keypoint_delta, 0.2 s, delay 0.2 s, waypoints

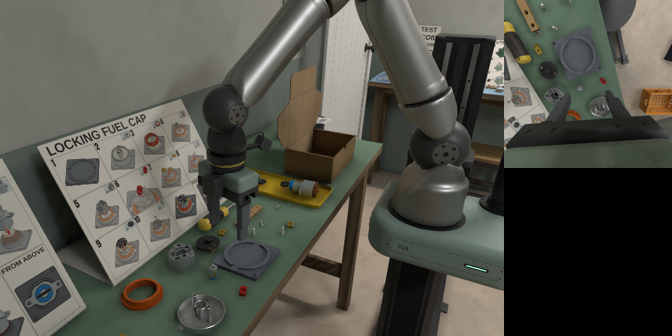R -42 400 638, 0 100 0, 72 0 -70, 66. Base. Camera 1327, 0 40 91, 100 -1 0

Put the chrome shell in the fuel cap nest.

R463536422497500497502501502 B500500500
